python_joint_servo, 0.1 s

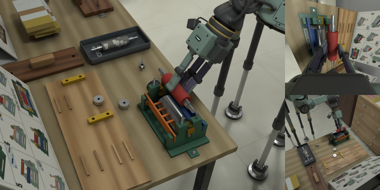R joints -72 94 62 127 90 81 55, 694 3 920, 53 -21 -82, 75 -32 57, 29. Torso joints 529. Camera 1224 328 1514, -54 -44 -72, -65 76 2
arm.servo_j([-1.252, 1.646, 1.085, 2.218, 1.569, 1.411, 0.954])
arm.gripper.move(0.029)
torso.move(0.529)

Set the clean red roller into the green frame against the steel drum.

arm.servo_j([-1.273, 1.606, 1.125, 2.254, 1.605, 1.384, 0.957])
arm.gripper.move(0.020)
